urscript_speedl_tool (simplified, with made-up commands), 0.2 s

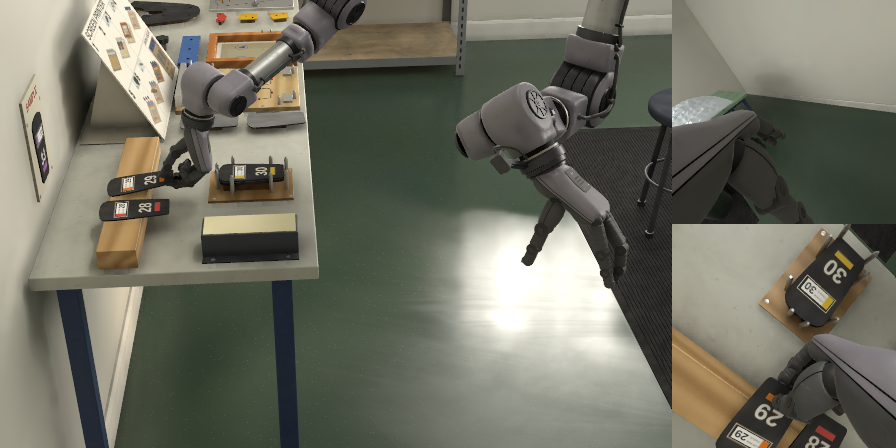R -352 983 1827, -78 62 -7, 62 79 6, 1, tips 14 37 124, 21 53 125, 5 53 125, -12 41 58, -27 38 54. L 311 782 1175, -7 98 -19, -88 4 48, 96, tips 15 12 123, 26 -105 124, 5 -106 125, -16 -106 122, -40 -102 103. Base. Camera 1040, -1 52 86, 100 1 0

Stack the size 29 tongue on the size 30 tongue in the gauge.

right: speedl(in_tool([-0.003, -0.054, -0.054, 0.65, 0.00, 0.01]), a=5)
right: rq_move(255)
right: set_thumb([0.000, 0.000, 0.000])
right: set_index([0.000, 0.000, 0.000])
right: set_middle([0.000, 0.000, 0.000])
right: set_ring([0.000, 0.000, 0.000])
right: set_little([0.000, 0.000, 0.000])
left: speedl(in_tool([0.000, 0.000, 0.000, 0.00, 0.00, 0.00]), a=5)
left: rq_move(0)
left: set_thumb([0.000, 0.000, 0.000])
left: set_index([0.000, 0.000, 0.000])
left: set_middle([0.000, 0.000, 0.000])
left: set_ring([0.000, 0.000, 0.000])
left: set_little([0.000, 0.000, 0.000])
set_base([0.000, 0.000, 0.00])
